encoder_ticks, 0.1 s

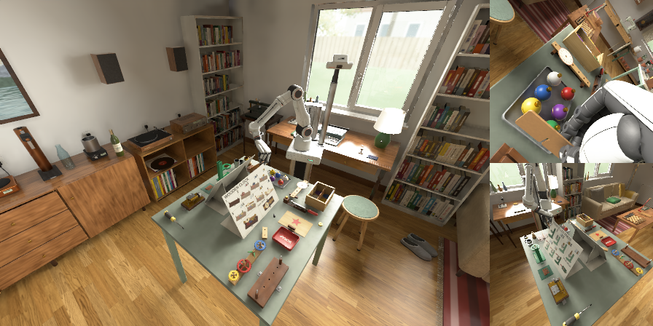R joints 50 16 117 -118 -74 49, 440 -251 128, 24 -12 -96, 31 95 -5, 0, tips 21 57 176, 33 75 178, 9 75 178, -14 60 80, -31 59 72. Torso joints 581. Base. Camera 1767 191 1064, -76 -34 -56, -40 92 -1
2613,2226,3380,708,1203,2603,0,21,57,176,33,75,178,9,75,178,-14,60,80,-31,59,72,581,0,0,2048

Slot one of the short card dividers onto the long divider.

2550,2153,3440,682,1230,2581,0,24,80,167,31,64,174,8,64,172,-14,62,79,-31,59,72,581,0,0,2048
